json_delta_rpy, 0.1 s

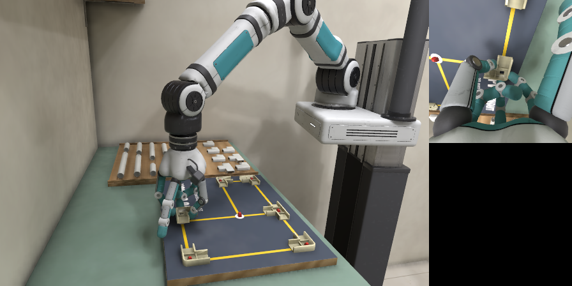R 539 440 51, 0 0 -100, 85 -53 0, 30, tips 0 -23 147, 111 -36 130, 14 19 146, -14 19 147, 20 6 93. Base. Camera 468 1034 387, 1 -96 -28, -100 -1 3

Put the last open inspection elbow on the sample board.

{"arm": {"position": {"x": -0.2, "y": -0.5, "z": -3.6}, "rotation": {"roll": 0.2, "pitch": 0.8, "yaw": 0.0}, "grip": 0.10}}
